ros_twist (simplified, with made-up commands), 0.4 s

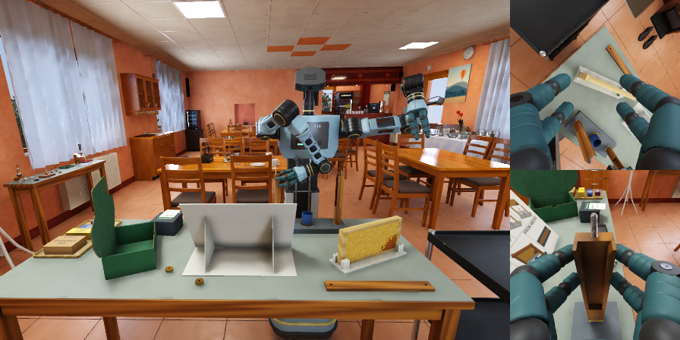R 278 -166 251, 0 -94 -34, -100 1 0, 31, tips 19 -24 130, 19 24 131, -19 24 131, -19 -24 130. L 423 382 485, 44 -1 -90, 70 -63 35, 51, tips 18 34 131, 19 -34 131, -19 -33 131, -19 34 131. Base. Camera 1432 -240 590, -97 -4 -24, -3 100 -2

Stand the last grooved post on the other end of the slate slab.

right_twist: {linear: {x: -0.002, y: 0.000, z: -0.019}, angular: {x: 0.00, y: 0.00, z: 0.00}}
right_gripper: {position: 0.016}
right_thumb: {thumb_x: 0.000, thumb_y: 0.000, thumb_z: 0.000}
right_index: {index_x: 0.000, index_y: 0.000, index_z: 0.000}
right_middle: {middle_x: 0.000, middle_y: 0.000, middle_z: 0.000}
right_ring: {ring_x: 0.000, ring_y: 0.000, ring_z: 0.000}
left_twist: {linear: {x: 0.000, y: 0.000, z: 0.000}, angular: {x: 0.00, y: 0.00, z: 0.00}}
left_gripper: {position: 0.051}
left_thumb: {thumb_x: 0.000, thumb_y: 0.000, thumb_z: 0.000}
left_index: {index_x: 0.000, index_y: 0.000, index_z: 0.000}
left_middle: {middle_x: 0.000, middle_y: 0.000, middle_z: 0.000}
left_ring: {ring_x: 0.000, ring_y: 0.000, ring_z: 0.000}
cmd_vel: {linear: {x: 0.000, y: 0.000}, angular: {z: 0.000}}
